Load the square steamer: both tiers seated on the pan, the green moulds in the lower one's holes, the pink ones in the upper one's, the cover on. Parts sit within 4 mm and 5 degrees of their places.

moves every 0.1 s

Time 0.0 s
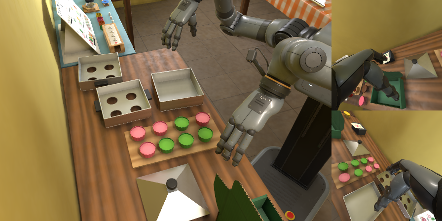C548 R517637465500600500428500430096t517487622i529606624m506607625r482607621e575654526 L546633349500600500571500571096t517513622i529394623m506393625r482393621e646602335

hold
R500498500 L500498500
R500493500e500493500 L500493500e500493500
R500487500e501486500 L500486500e500486500
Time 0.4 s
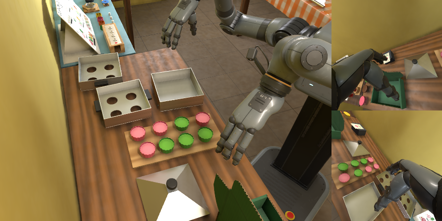C548 R516634465500600500428500430096t517487622i529606624m506607625r482607621e575653526 L546631349500600500571500571096t517513622i529394623m506393625r482393621e646601335

R501481500e501481500 L501480500e500480500
R501476500e499478500 L501476500e500478501
R501474500e498476499 L500475500e500478501
R500476500e498477499 L500476500e500478501
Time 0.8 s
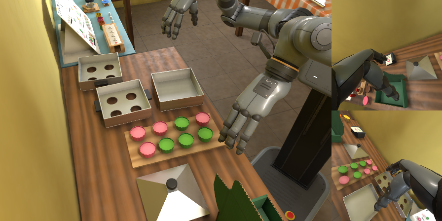C548 R517624465500600500428500430096t517487622i529606624m506607625r482607621e574643526 L546620349500600500571500571096t517513622i529394623m506393625r482393621e646592335

R500478500e499479500 L500479500e500479500
R500479500e500480500 L500479500e500480500
R500479500e500480500 L500480500e500480500
R500481500e501481500 L501481500e500480500
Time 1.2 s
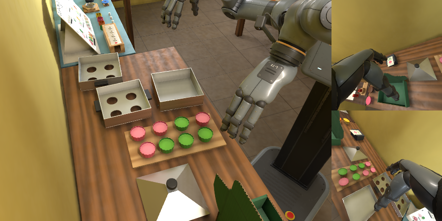C548 R517615465500600500428500430096t517487622i529606624m506607625r482607621e574634526 L546611349500600500571500571096t517513622i529394623m506393625r482393621e645583335

R500482500e501481500 L501481500e500481499
R501480500e501480500 L500480500e500480500
R501479500e500479500 L500479500e500479500
R500479500e500479500 L500479500e500479500
